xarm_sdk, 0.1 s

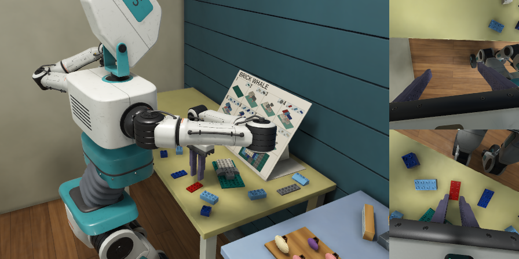R 296 -148 839, 0 0 -100, -10 99 0, 29. L 220 440 973, 0 0 -100, 0 -100 0, 128. Base. Camera -353 -968 1569, 54 71 -45, 80 -61 1
right.set_servo_cartesian([295.9, -148.3, 838.5, 179.7, 0.2, -174.0])
right.set_gripper_position(193)
left.set_servo_cartesian([219.8, 439.8, 972.7, 179.9, 0.0, 0.1])
left.set_gripper_position(850)
base.move(0.0, 0.0, 0.0)

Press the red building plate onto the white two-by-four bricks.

right.set_servo_cartesian([288.3, -149.2, 814.9, 180.2, 0.0, -174.0])
left.set_servo_cartesian([219.8, 439.7, 972.3, 179.9, 0.0, 0.1])
